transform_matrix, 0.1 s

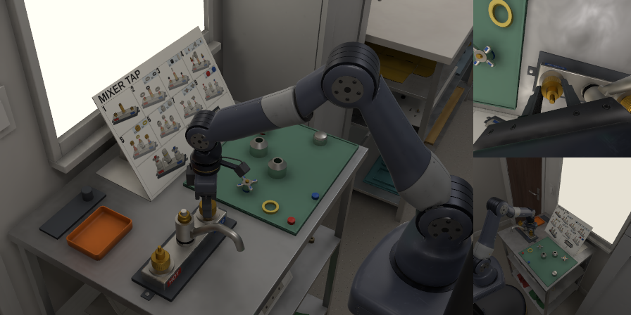R 525 214 923, 0 0 -100, -64 77 0, 39. Base. Camera -145 928 1917, 48 -59 -65, -77 -64 1
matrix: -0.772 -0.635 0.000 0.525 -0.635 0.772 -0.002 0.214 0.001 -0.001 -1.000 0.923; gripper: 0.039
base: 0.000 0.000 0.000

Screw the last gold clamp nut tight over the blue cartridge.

matrix: -0.776 -0.631 -0.001 0.525 -0.631 0.776 -0.003 0.214 0.002 -0.001 -1.000 0.924; gripper: 0.023
